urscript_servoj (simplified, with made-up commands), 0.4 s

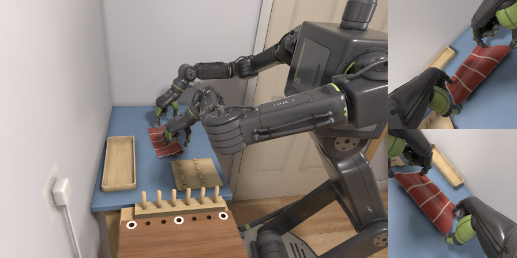R joints 31 51 -38 94 62 -56 -8, 511 -278 40, -1 -1 -100, 84 54 -1, 38, tips 15 11 125, 15 83 126, 6 44 74, -10 40 66, -22 39 59. L joints 67 -1 -97 85 30 -84 95, 460 -110 41, 0 1 -100, -100 -1 0, 38, tips 15 -11 124, 14 -83 125, 6 -44 74, -10 -40 66, -21 -39 60. Torso joints 433. Base. Camera 423 676 565, -3 -86 -50, -100 -1 7
right: servoj([0.5393, 0.8881, -0.6618, 1.6403, 1.0777, -0.9760, -0.1433])
right: rq_move(155)
right: set_thumb([0.015, 0.011, 0.125])
right: set_index([0.015, 0.083, 0.126])
right: set_middle([0.006, 0.044, 0.074])
right: set_ring([-0.010, 0.040, 0.066])
right: set_little([-0.022, 0.039, 0.059])
left: servoj([1.1645, -0.0219, -1.6900, 1.4834, 0.5184, -1.4694, 1.6496])
left: rq_move(154)
left: set_thumb([0.015, -0.011, 0.124])
left: set_index([0.014, -0.083, 0.125])
left: set_middle([0.006, -0.044, 0.074])
left: set_ring([-0.010, -0.040, 0.066])
left: set_little([-0.021, -0.039, 0.060])
set_torso([0.433])
set_base([0.000, 0.000, 0.0000])

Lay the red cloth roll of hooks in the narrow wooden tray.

right: servoj([0.5077, 0.8664, -0.6721, 1.5975, 1.0603, -0.9230, -0.1664])
right: set_thumb([0.015, 0.010, 0.125])
right: set_index([0.014, 0.083, 0.126])
right: set_little([-0.021, 0.039, 0.059])
left: servoj([1.1225, -0.0309, -1.7121, 1.4373, 0.4785, -1.4302, 1.6594])
left: set_thumb([0.015, -0.010, 0.124])
